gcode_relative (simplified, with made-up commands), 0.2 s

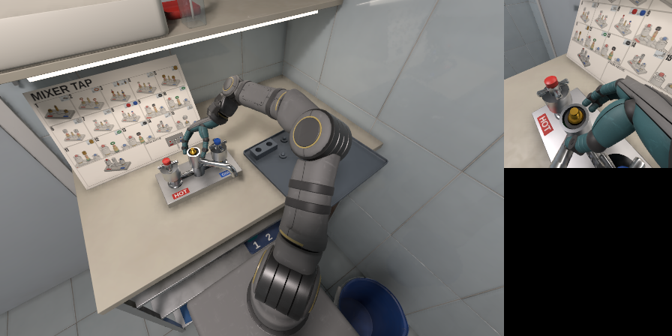R 487 -10 107, -49 52 -70, 84 50 -21, 50, tips 13 8 105, 20 70 105, 5 71 105. Base. Head -34 50. Camera 3 115 592, 53 -36 -76, -56 -83 0

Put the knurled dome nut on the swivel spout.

G91 G1 X6.4 Y-7.1 Z9.4 A0.0 B0.0 C0.0 S49.7
